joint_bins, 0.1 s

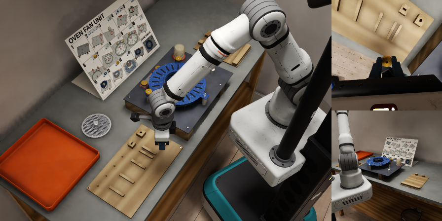R joints -76 29 109 0 42 17, 177 488 123, 0 0 -100, 86 -51 0, 23. Torso joints 493. Base. Camera -402 826 1170, 52 -32 -79, -52 -85 0

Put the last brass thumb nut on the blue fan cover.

133 121 136 129 127 109 30 128 128 128 128
